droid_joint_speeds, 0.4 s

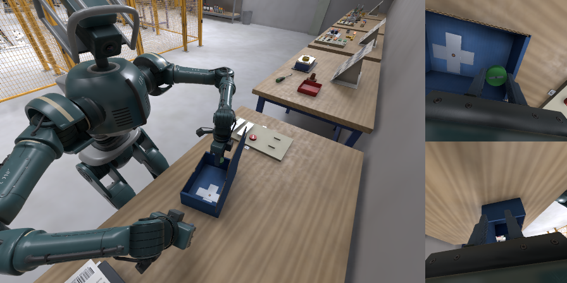R joints 83 63 -86 96 117 -71 -65, 469 -234 134, -1 56 -83, -100 -5 -2, 34. L joints 89 28 -92 99 88 -89 74, 448 82 103, -1 2 -100, -5 100 2, 38. Torso joints 336. Base. Camera 632 -442 697, -29 69 -67, 90 43 5

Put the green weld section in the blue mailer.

[0.00, 0.00, 0.00, 0.00, 0.00, 0.00, 0.00, 0.70, -0.29, -0.16, -0.14, -0.34, -0.25, 0.26, -0.14, 0.74, 0.000, 0.000, 0.000, 0.000]
